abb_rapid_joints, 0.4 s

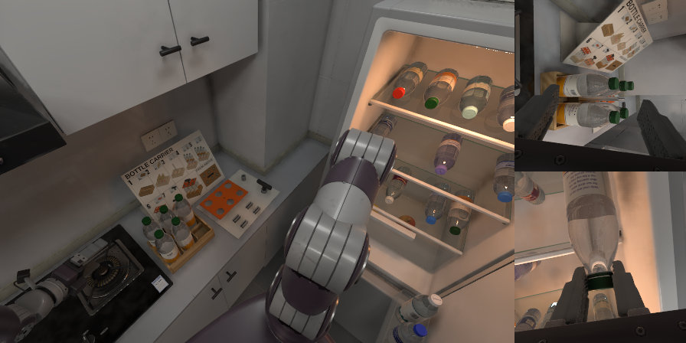R joints 67 7 58 102 0 -68 0, 252 -640 1197, 38 -91 -18, 92 39 1, 31. L joints 21 36 46 82 -77 -60 -97, 539 168 1079, 61 -67 -43, -6 -58 82, 94. Torso joints 883. Base. Head -36 46. Camera 8 -49 1760, 56 -41 -72, -59 -81 0
T_ROB_R: MoveAbsJ [66.9,7.5,58.4,102.2,0.2,-67.5,0.4], vmax, fine, tool0;
T_ROB_R: g_MoveTo 31.0;
T_ROB_L: MoveAbsJ [20.7,35.6,45.6,81.9,-77.1,-59.5,-97.1], vmax, fine, tool0;
T_ROB_L: g_MoveTo 94.0;
Set_torso [883.1];
Set_base [0.0,0.0,0.0];
Set_head [-36.1,46.0];

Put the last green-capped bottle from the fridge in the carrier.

T_ROB_R: MoveAbsJ [68.4,2.0,58.6,110.0,-3.8,-64.7,0.6], vmax, fine, tool0;
T_ROB_R: g_MoveTo 0.0;
T_ROB_L: MoveAbsJ [20.8,35.7,45.6,81.9,-77.2,-59.6,-97.1], vmax, fine, tool0;
Set_head [-35.9,46.0];
